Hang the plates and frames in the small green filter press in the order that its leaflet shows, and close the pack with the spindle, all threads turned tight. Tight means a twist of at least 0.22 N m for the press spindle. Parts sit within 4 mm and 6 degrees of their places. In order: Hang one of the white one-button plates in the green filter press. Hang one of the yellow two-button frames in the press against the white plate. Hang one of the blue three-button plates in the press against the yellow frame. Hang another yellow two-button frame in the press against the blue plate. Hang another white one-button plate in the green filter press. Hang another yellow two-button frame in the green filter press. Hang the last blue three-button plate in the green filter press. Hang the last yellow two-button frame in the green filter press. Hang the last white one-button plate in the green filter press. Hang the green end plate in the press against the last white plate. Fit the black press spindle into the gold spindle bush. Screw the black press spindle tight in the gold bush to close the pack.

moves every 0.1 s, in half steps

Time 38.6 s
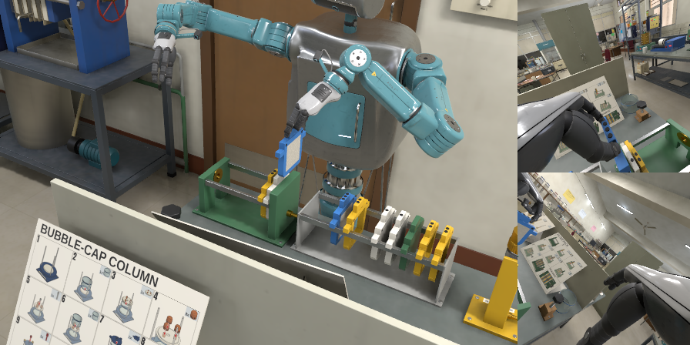C532 R439650611497588452494452412096t515488623i521606624m504606625e450639723 L523659562461590516550506586024t516480624i515426625m506456563e615660560

L418508550
L426520545
L452530530
L479534513e494514504
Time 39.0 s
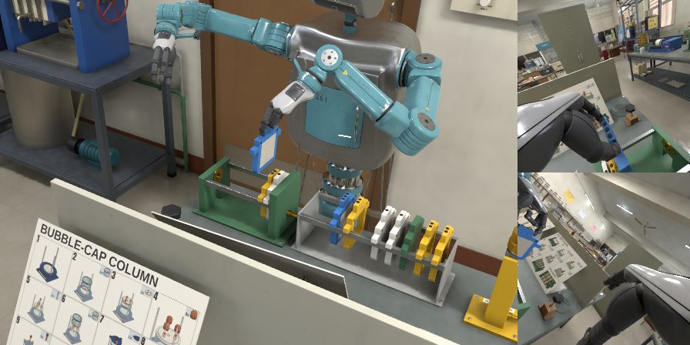C532 R439650611497588452494452412096t515488623i521606624m504606625e450639723 L510664570460590516550507586024t516480624i515426625m506456563e601660563

L497524503
hold
hold
hold
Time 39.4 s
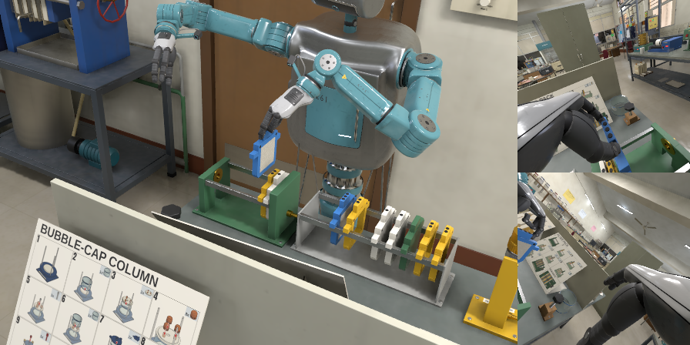C532 R439650611497588452494452412096t515488623i521606624m504606625e450639723 L510666570460590516550507586024t516480624i515426625m506456563e602661563

L503516499
L503534497
L505560498
L506576496
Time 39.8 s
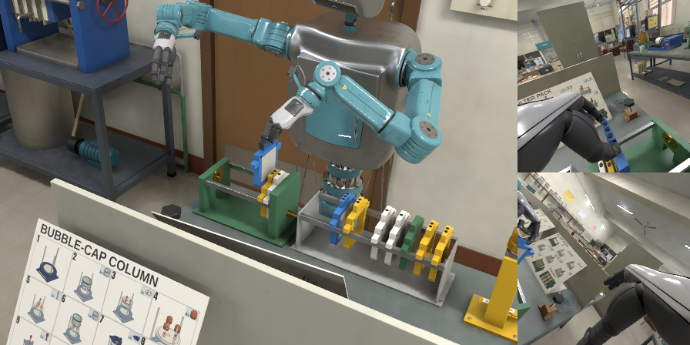C532 R439650611497588452494452412096t515488623i521606624m504606625e450639723 L511675569460590516550507586024t516480624i515426625m506456563e604666563

L506586496
L506584496
L505570498
L505554498e519524506
